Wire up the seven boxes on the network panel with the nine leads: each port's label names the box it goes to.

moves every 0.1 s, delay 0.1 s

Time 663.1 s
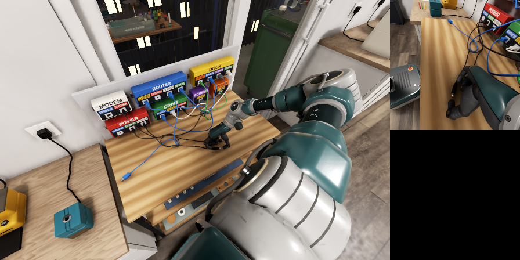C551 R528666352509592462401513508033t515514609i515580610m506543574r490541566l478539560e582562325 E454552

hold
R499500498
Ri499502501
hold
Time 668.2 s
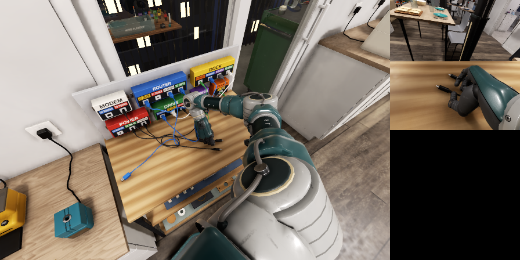C551 R525664365543590501503500400006t518532606i518562608m507543575r490540566l479539560e550588337 E454552

R504503499501499499500
R504503499
R503504499
R503504499l500500499
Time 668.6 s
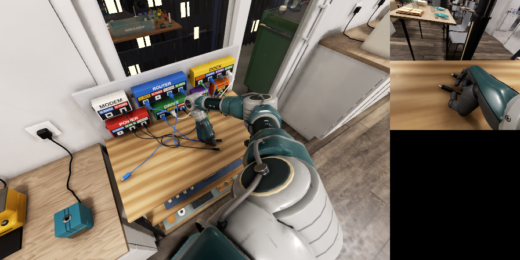C551 R527665365544590502504500400006t518532606i518562608m507543575r490540566l479539560e550588336 E454552

R502505499
R501505499
R500504498l500499500
R500503498
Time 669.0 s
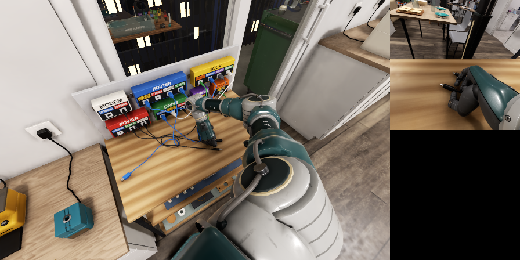C551 R527668365544590502503500400006t518532606i518562608m507543575r490540566l479539559e549589336 E454552

R500503499
R500503499l501500500
R500499498
Ri499500500
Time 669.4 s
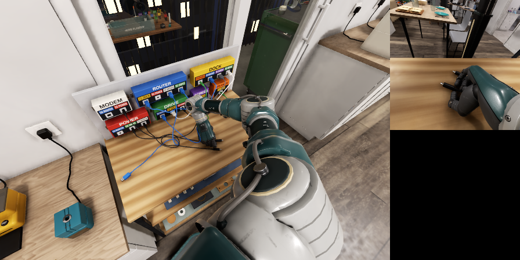C551 R527669365544590502503501400006t518532606i518562607m507543575r490540566l479539559e549589336 E454552

hold
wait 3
Rt500501500i500499500
Rt500505500i501496500
hold
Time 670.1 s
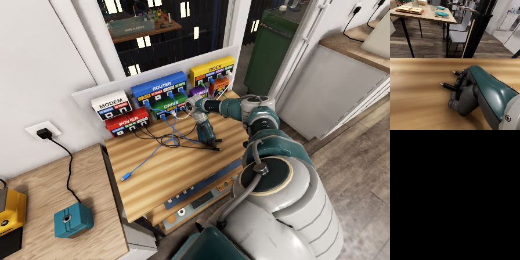C551 R527669365544590502503500400004t518533606i518561608m507543575r490540566l479539559e549589336 E454552

Ri501495500
Ri500496500
Ri500495500
R500500499t500502498i500496498m500500499r500500499
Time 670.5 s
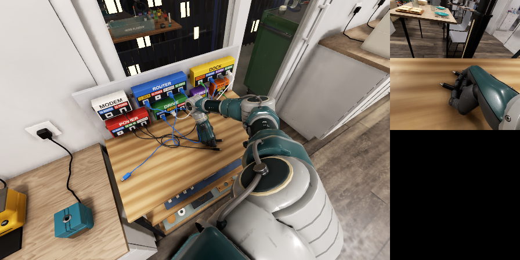C551 R527669365544590502503500400000t518536607i519556608m507543575r490540566l479539559e549589336 E454552

Rt501509494i502490494m500500497r500500497l500500498
R500501499t502515491i503486491l500500497
Ri503485491m500500497r500500497
Rm500500497r500500497l501501497
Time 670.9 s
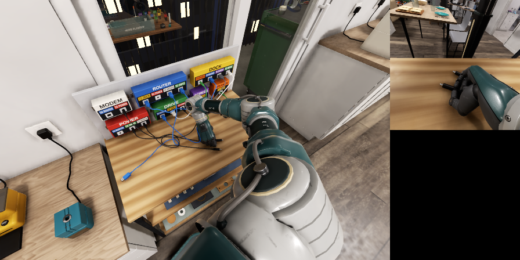C551 R527669365544590502503500400000t518536606i519556608m507543572r490540564l479539557e548590336 E454552

Rt502516491m500500497r500500497
Ri503485490m500500497r500500497l501501498
Rm500500497r500500497l500500498
hold
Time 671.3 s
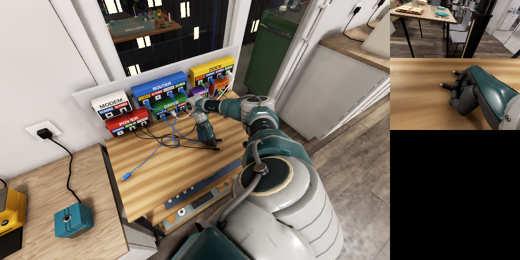C551 R527669365544590502504500400000t518536606i519556608m507544567r490540559l479540553e548590336 E454552

Rm500500497r500501497l500500498
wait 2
R501494497500502499500m500501498r499501499l500501499
R501486496499505499500
R501479495499509500500
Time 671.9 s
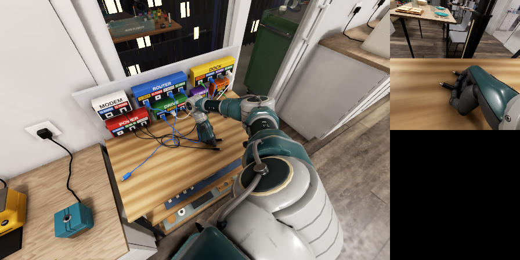C551 R527668365545590501502500400000t518538606i519554607m507544564r490541557l479540552e549589336 E454552

R500478495498513501500i503487492m500501499r500502499l500501499
R500480495497516500500
R499483496497518500500
R500484497497519501500
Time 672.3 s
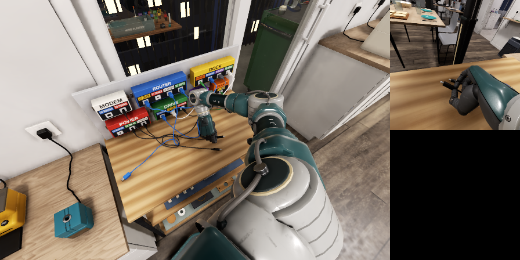C551 R527659363543590491484497401000t518538606i519553607m507545562r490543556l478542551e553586336 E454552

R499485497497520501500
R499486497498519501500
R499486496498519501500
R498486496498519501500
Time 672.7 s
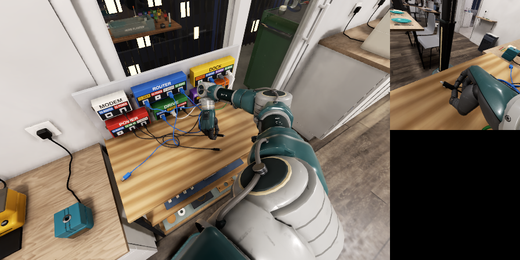C551 R526652361536590474454493412000t518538606i519553607m507545562r490543556l478542550e559582335 E454552

R498486497497519502500
R498486497498519502500
R498487496498519502500
R497487496498519502500
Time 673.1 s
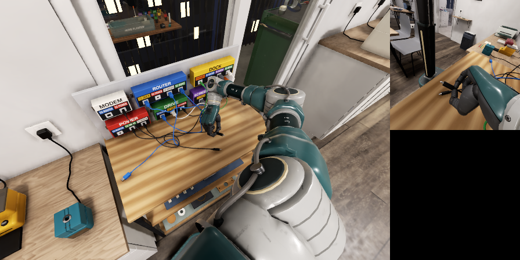C551 R525647360525589462431489429000t518538606i519553607m507545562r490543556l478542550e566578333 E454552

R496487496499519502500
R496487496499519502500
R497487496499519502500
R496487496499519502500
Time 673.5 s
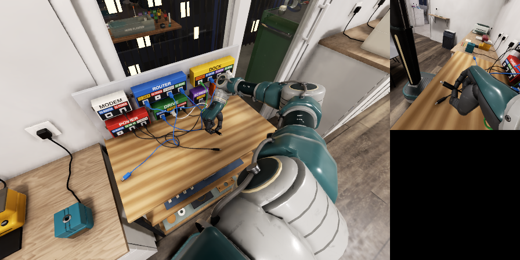C551 R523641359510589455414485452000t518538606i519553607m507545562r490543556l478542550e574571330 E454552

R496487496499519502500
R495488496500519502500
R495488497500519502500
R494488496500520502500
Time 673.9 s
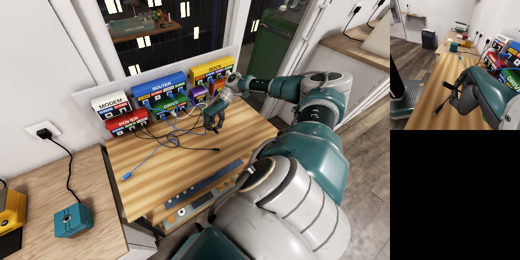C551 R520636358495589454404483478000t518538606i519553607m507545562r490543556l478542550e581560326 E454552

R494489496500520501500
R494489496500519501500
R493489497500519501500
R493489497501519501500
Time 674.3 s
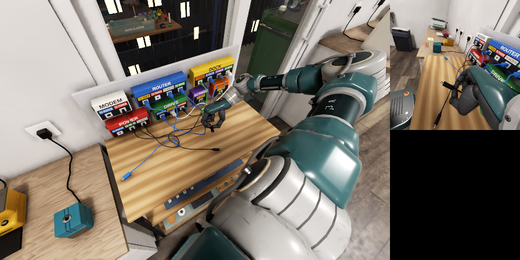C551 R516632357480588457402481507000t518538606i519553607m507545562r490543556l478542550e585546322 E454552

R492489497501519501500
R492490497500519501500
R491490497500519501500
R491490497501519500500
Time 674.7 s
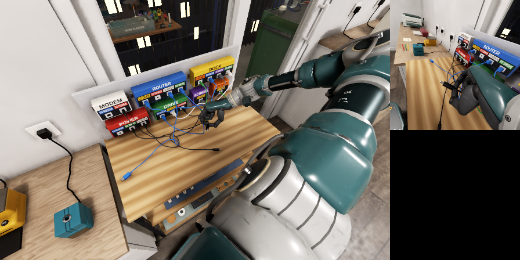C551 R513628357469588464407480531000t518538606i519553607m507545562r490543556l478542550e587538319 E454552

R490491497501519500500
R489491498500519500500
R489492499500519500500
R489492499500519500500
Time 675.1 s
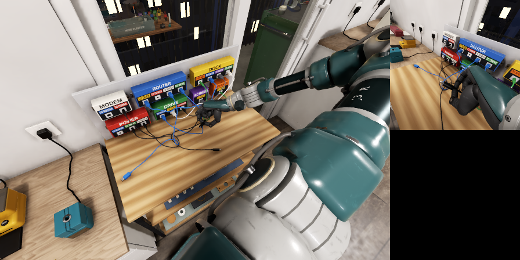C551 R508624357459588477422480559000t518538606i519553607m507545562r490543556l478542550e590532313 E454552

R489493498500519500500
R489493499500519499500
R488493499500519499500
R488494500499519499500e513526490
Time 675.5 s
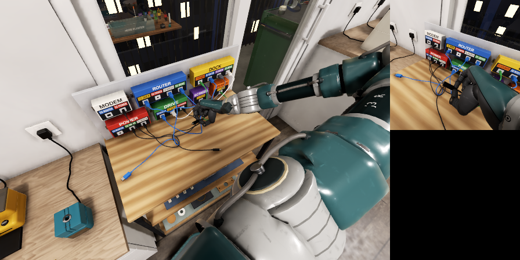C551 R503621357455588487440480577000t518538606i519553607m507545562r490543556l478542550e594535309 E454552

R487495501499519499500e507524497
R487495502499519499500e501520503
R486495502499519499500e498517508
R487496502499519499500
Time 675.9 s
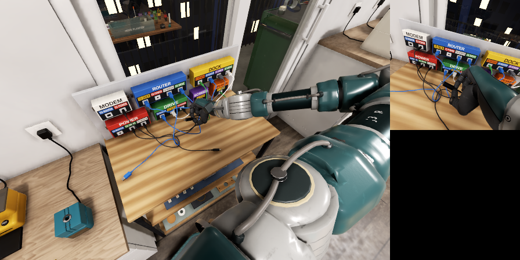C551 R497619359454589500467483593000t518538606i519553607m507545562r490543556l478542550e597547308 E454552

R487496503499519499500
R487497503499519499500
R487498504499519499500
R488499504499519499500
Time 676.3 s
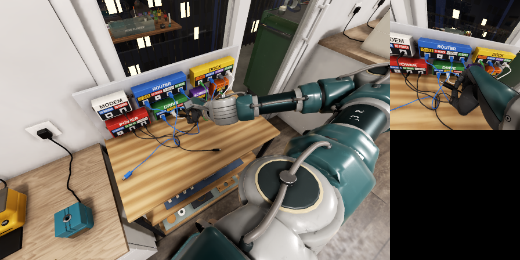C551 R493618361456589510491485598000t518538606i519553607m507545562r490543556l478542550e592552315 E454552

R488499504498519500500
R487499504498519500500
R487499504498519500500
R488500504498519500500
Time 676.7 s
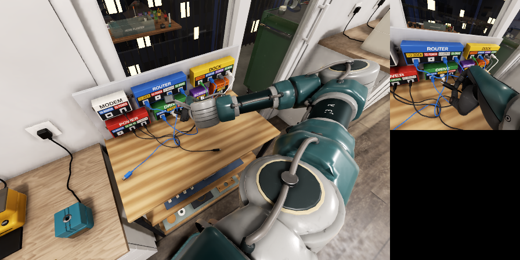C551 R487617363460589520520488597000t518538606i519553607m507545562r490543556l478542550e582556326 E454552

R489500505498519500500
R489500505498519500500
R489501506498519500500
R489501506498519501500
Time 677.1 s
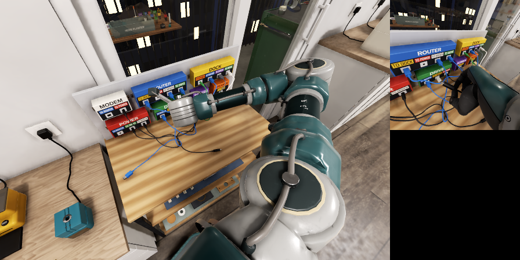C551 R482618367466590528550492586000t518538606i519553607m507545562r490543556l478542550e564562338 E454552

R489501506498519501500e469505513
R489502506498519502500e469504511
R489502507498519502500e471505509
R490502507498519501500e473507507
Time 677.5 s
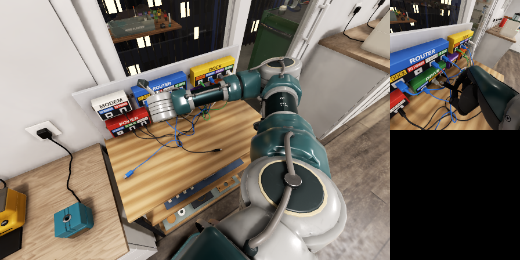C551 R478618370472590533570495571000t518538606i519553607m507545562r490543556l478542550e554563342 E454552

R490502508499518502500e474505506
R488505510499515502500e476506504
R486505514499510501500e479506503
R488505515500506500500e483504502
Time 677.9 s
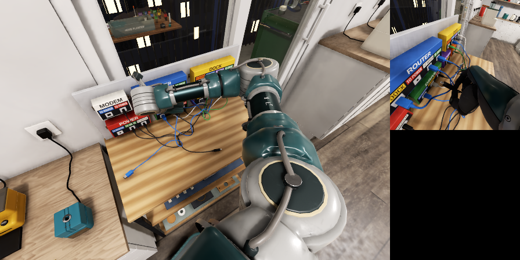C551 R473621376479590537587499549000t518538606i519553607m507545562r490543556l478542550e540567345 E454552

R490505514e490503501
R493503510e492500501
R496501506e498501500
R497500503e499501500
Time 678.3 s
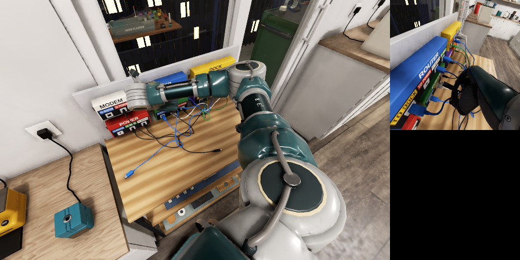C551 R470623382481590538589499546000t518538606i519553607m507545562r490543556l478542550e536567346 E454552

hold
hold
hold
hold
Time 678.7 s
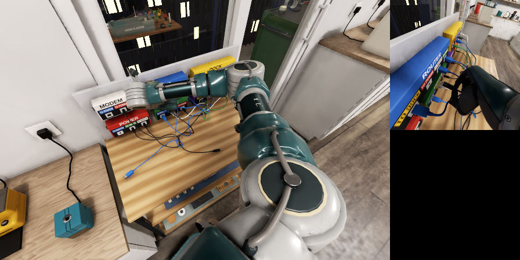C551 R469623382481590538589499546000t518538606i519553607m507545562r490543556l478542550e535567346 E454552

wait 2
R496502502496500499500
R493504505493499497500
R492504507491499496500
R493503506491499496500
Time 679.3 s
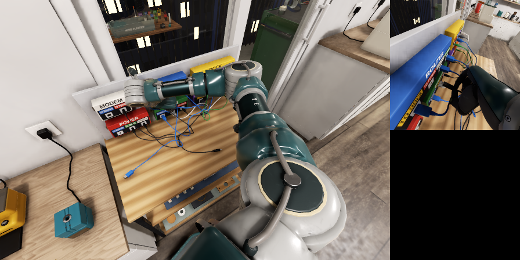C551 R467624384483593532588500547000t518538606i519553607m507545562r490543556l478542550e532567346 E454552

R495502503494499497500
R497502501
R498501500
hold
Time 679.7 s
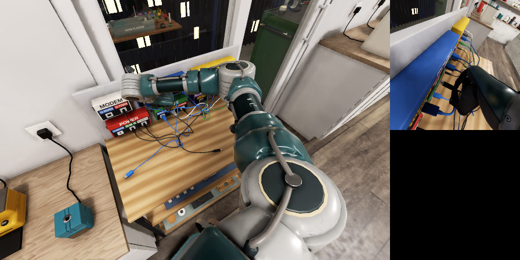C551 R466626386486596524588501548000t518538606i519553607m507545562r490543556l478542550e529568346 E454552

R500499499
hold
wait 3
R500499500
R499499501
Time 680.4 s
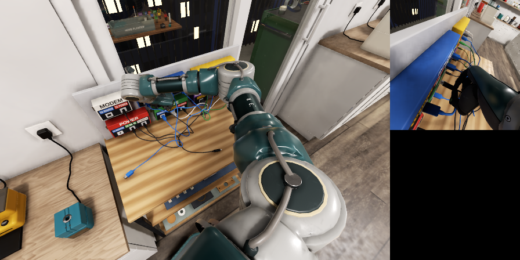C551 R466626386486596525588501548000t518538606i519553607m507545562r490543556l478542550e529568346 E454552

R499499501
R499499501
R499499500
R498499500
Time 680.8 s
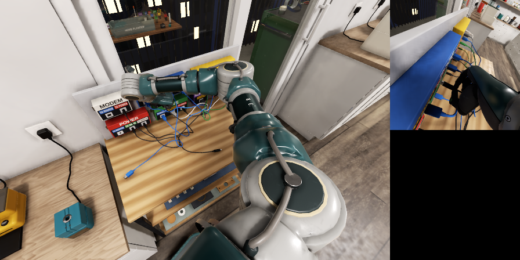C551 R465626387486596525588501547000t518538606i519553607m507545562r490543556l478542550e528568346 E454552

R498499500
R499499500
R499499501
R498499501
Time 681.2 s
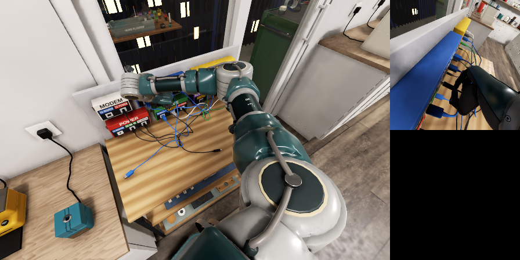C551 R465626388486596525588501548000t518538606i519553607m507545562r490543556l478542550e528568346 E454552

R500499498
hold
hold
hold
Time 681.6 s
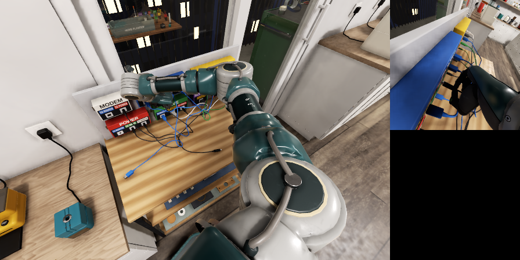C551 R465626388486596525588501548000t518538606i519553607m507545562r490543556l478542550e528568346 E454552

hold
R500499499
R500498499
R499497499502500501500
R499496500504500502500
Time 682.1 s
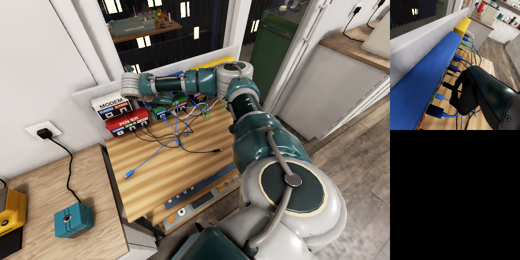C551 R465626388486596525588500548000t518538606i519553607m507545562r490543556l478542550e528568346 E454552

R499495500505500503500
R498494501506501503500
hold
R498497501502500501500
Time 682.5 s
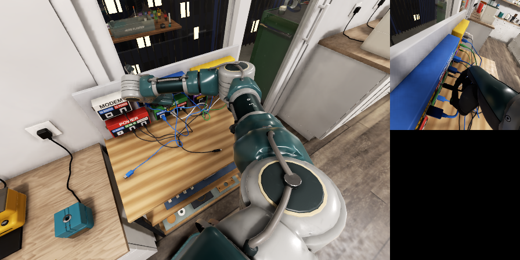C551 R464624388483593532588500547000t517538606i519554607m507545562r490543556l478542550e529568346 E454552

hold
hold
hold
hold
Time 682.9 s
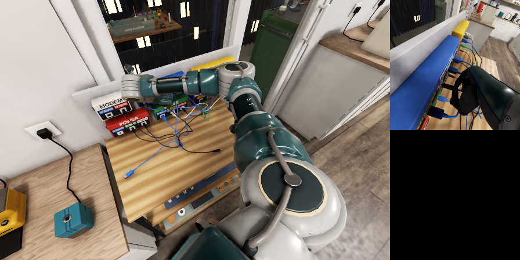C551 R464624389483593532588500547000t517538606i519554607m507545562r490543556l478542550e529568346 E454552

hold
R498499501500502500500
R497500502500503500500t503519488i504482488
R495500504500502500500t504520487i504481487
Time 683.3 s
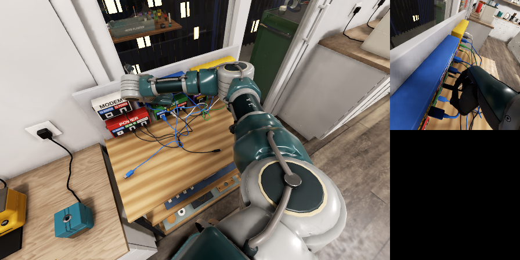C551 R464624389483593532589500545000t516538606i519554607m507545562r490543556l478542550e529568346 E454552

R494500506
R493499507
R494499506
R494498506
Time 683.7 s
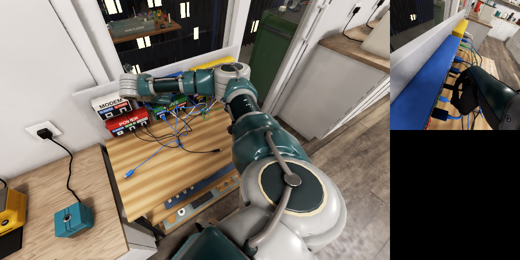C551 R463625391484594532590500544000t516539605i519554607m507545562r490543556l478542550e526569347 E454552

hold
hold
hold
R496498503t505518489i504482488
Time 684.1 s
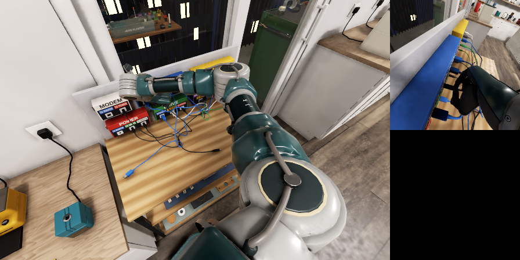C551 R462625391484593532590500544000t515539605i519554607m507545562r490543556l478542550e525569347 E454552

R497498501t504516490i503484489
R498498498t504514491i503485491
R499498496t504513492i503486492
R500498496t503512493i502487492
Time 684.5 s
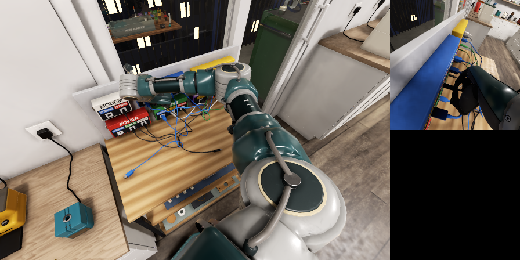C551 R463625390484593532590500544000t516539606i519554607m507545562r490543556l478542550e527569346 E454552

Ri503488493
Rt502511493i502488493
hold
Rt502511494
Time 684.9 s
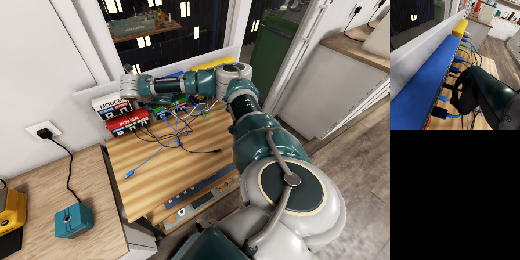C551 R464625389484593532590500544000t517538606i520554608m507545562r490543556l478542550e528569346 E454552

Ri502489493
hold
Rt501507496i501494496m500499503r500499502l500499501
Rt501498500i500503499m500498507r500498506l501499503
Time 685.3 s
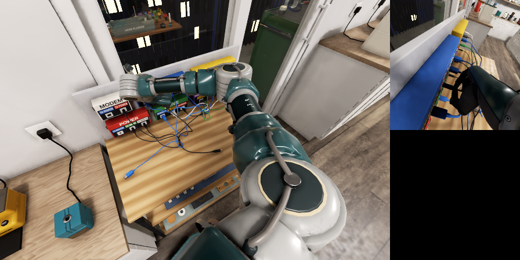C551 R463624389484593532590500544000t517538606i519554608m507545562r490543556l478542550e528568346 E454552

Rt500493501i499509500m500500507l501498507
Rt500492501i499509500m499500508r500499507l500499505
Rt500494500
Ri500502500r500499503l500500502
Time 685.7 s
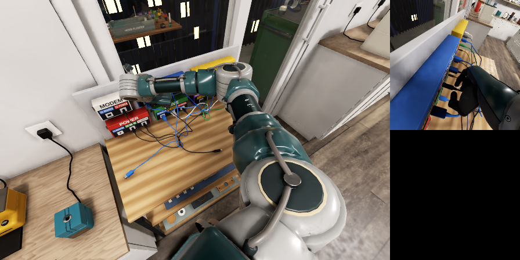C551 R463624389484593532590500544008t518531607i518563608m506544572r490541564l478540557e528568346 E454552

Rt500500499m500500502r500500502
hold
Rl500500501
hold
R500498498
R501496498
R503490494l501499501
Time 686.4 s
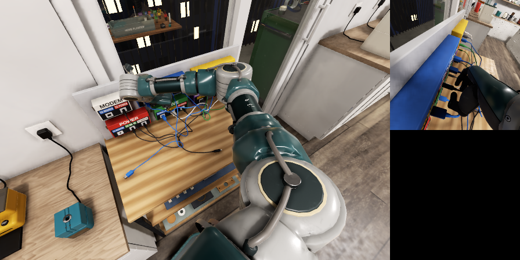C551 R464624389484593532590500544009t518531606i518564608m506544575r490540566l478540559e528568346 E454552

R508485489
R515480481500497500500
R522479476500494500500e528487500
R521484479500489500500e532488498
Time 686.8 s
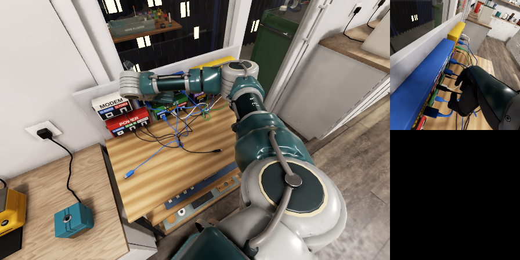C551 R467619384483593532589500546009t518531606i518564608m506544575r490540566l479539560e533566346 E454552

R516491485500484500500
R512496488500481500500
R510498490500480500500
R510497491501481500500
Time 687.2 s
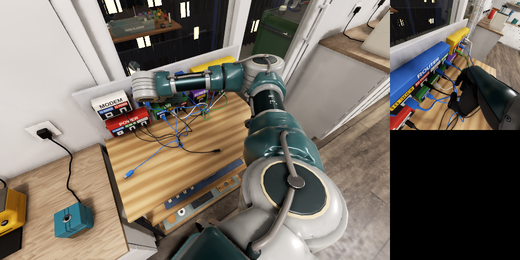C551 R474614377475593527574500567009t518531606i518564608m506544575r490540566l479539560e550562343 E454552

R510497491501481500500
R511498490500481501500
R511498491500481501500
R511498491500481501500
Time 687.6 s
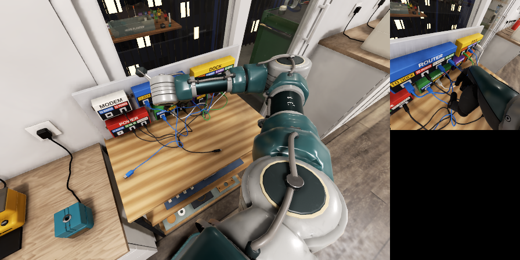C551 R479613373468593519552500586009t518531606i518564608m506544575r490540566l479539560e564560338 E454552

R510499491500481500500
R510500492500481500500
R510500492500481501500
R511500492500481501500
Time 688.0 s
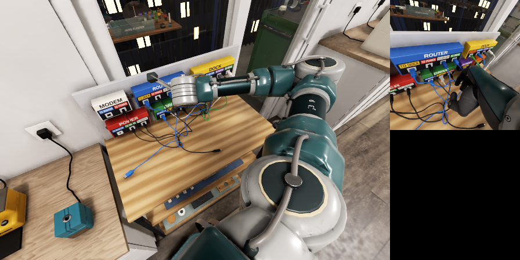C551 R483613370464593509525500597009t518531606i518564608m506544575r490540566l479539560e577557330 E454552

R511501491500481501500
R510502492500480501500
R510501492500480501500
R510501493500481501500
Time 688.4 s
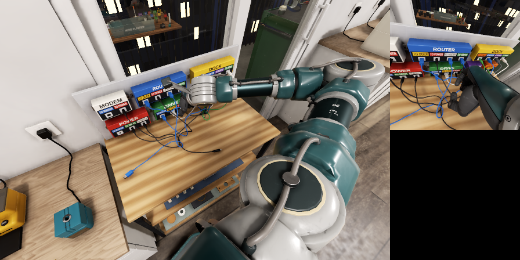C551 R486614366462593500499500600009t518531606i518564608m506544575r490540566l479539560e585554324 E454552

R510502492500481501500
R510503492500481500500
R510503492500481500500
R509504493500481501500e509497489
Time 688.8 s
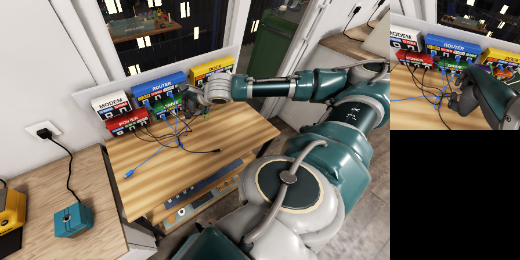C551 R491615363464592487467500595009t518531606i518564608m506544575r490540566l479539560e592550315 E454552

R509504493500481501500
R509504493500480500500
R509505493500480500500
R508505493500480501500
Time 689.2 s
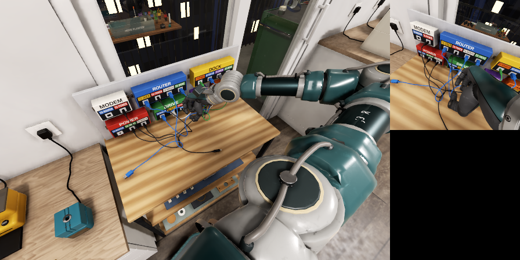C551 R496617360468592477442500581009t518531606i518564608m506544575r490540566l479539560e594550312 E454552

R509505493499480501500
R508505492499480500500
R507505492500480500500
R507506493500480501500
